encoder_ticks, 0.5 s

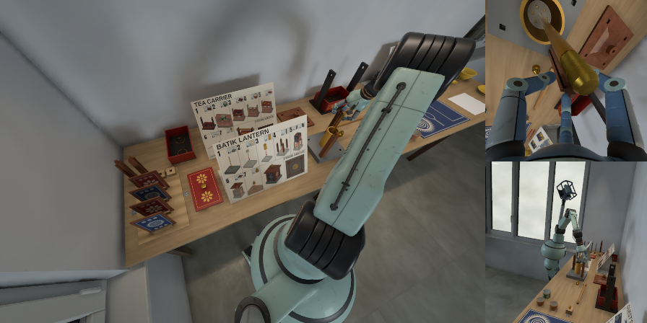R joints 67 46 75 28 49 -71, 316 -581 991, 33 -7 -94, 92 -20 34, 41, tips 0 -27 147, 26 15 147, -26 15 147. Torso joints 311. Base. Head -32 57. Camera 28 173 1550, 46 -29 -84, -53 -85 0
2811,2569,2903,2365,2601,1235,41,0,-27,147,26,15,147,-26,15,147,311,0,0,2048,1684,2700

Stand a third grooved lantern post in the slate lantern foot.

2826,2513,2917,2350,2642,1245,43,0,-30,147,26,15,147,-26,15,147,311,0,0,2048,1685,2699
